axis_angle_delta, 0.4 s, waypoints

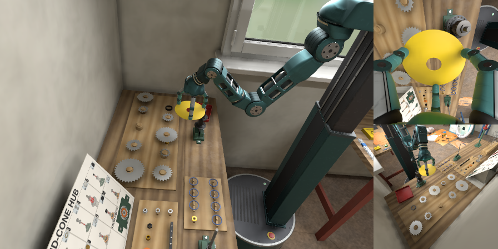R 529 44 239, 0 0 -100, -90 43 0, 118, tips 0 -70 153, 57 33 153, -57 33 153. Base. Camera 494 935 914, 4 -75 -66, -98 -14 11

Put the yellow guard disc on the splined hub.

position: -4.8 -6.9 -0.4; rotation: -0.02 0.04 -1.00 8.2; gripper: 10.3; thumb: 0.0 1.4 0.1; index: -2.0 -1.2 0.0; middle: 2.0 -1.1 0.0
base: 0.0 0.0 0.0
